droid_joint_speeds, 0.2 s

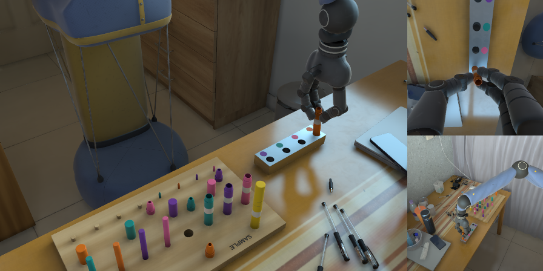R joints 108 -5 -116 68 -66 28 -17, 857 219 101, -1 7 -100, -100 -4 0, 4, tips 0 -14 175, 15 13 177, -15 13 177. Torso joints 551. Base. Camera 1369 -460 686, -65 42 -64, 54 84 0

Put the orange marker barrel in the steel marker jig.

[0.00, -0.01, 0.00, -0.02, 0.00, 0.01, -0.01, 1.00, 0.000, 0.000, 0.000, 0.000, 0.000, 0.000, 0.000, 0.000, 0.000, 0.000, 0.000, 0.000, 0.00]
